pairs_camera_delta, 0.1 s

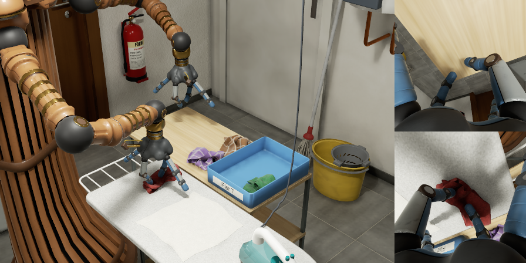R -158 170 2068, -3 86 51, 60 -39 70, 38, tips 0 -29 179, 146 0 157, 0 29 179, -144 0 160. L -62 -135 2442, 2 85 52, -50 46 -74, 34, tips 0 27 179, 146 0 157, 0 -27 179, -146 0 158. Base. Camera 2124, -2 -86 -52

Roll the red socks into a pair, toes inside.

R: position x=-4 y=-3 z=-7 rotation rx=+1.2 ry=+0.5 rz=-0.8 grip=+1 thumb thumb_x=+0 thumb_y=+0 thumb_z=+0 index index_x=+0 index_y=+0 index_z=+0 middle middle_x=+0 middle_y=+1 middle_z=+0 ring ring_x=-3 ring_y=+0 ring_z=-3 | L: position x=+0 y=+0 z=+0 rotation rx=+0.1 ry=+0.0 rz=+0.0 grip=+1 index index_x=+0 index_y=+0 index_z=+0 middle middle_x=+0 middle_y=+0 middle_z=+0 ring ring_x=+0 ring_y=+0 ring_z=+0 | base forward=+0 left=+0 turn_left=+0.0
